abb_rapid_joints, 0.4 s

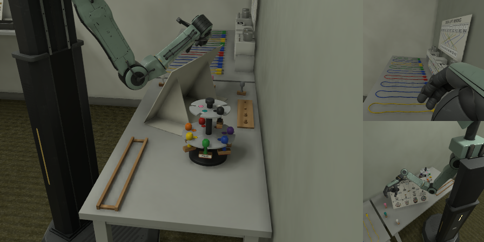R joints -58 18 105 50 -86 -11, 188 567 241, -53 22 -82, 0 96 27, 54, tips 20 20 149, 31 93 150, 8 93 150, -13 48 79. Torso joints 688. Base. Camera 1007 -879 728, -46 75 -47, 86 52 0
MoveAbsJ [-58.4,18.5,105.3,49.7,-85.5,-10.7], vmax, fine, tool0;
g_MoveTo 54.3;
Set_thumb [19.9,19.6,148.9];
Set_index [31.1,93.1,150.5];
Set_middle [8.3,92.9,149.8];
Set_ring [-13.2,48.1,79.5];
Set_torso [687.6];
Set_base [0.0,0.0,0.0];

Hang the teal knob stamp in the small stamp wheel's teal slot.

MoveAbsJ [-66.4,30.5,81.8,43.5,-87.8,-22.7], vmax, fine, tool0;
g_MoveTo 54.7;
Set_thumb [20.0,19.7,148.9];
Set_middle [8.6,93.0,149.7];
Set_ring [-13.2,48.1,79.6];
Set_base [0.1,0.0,0.0];
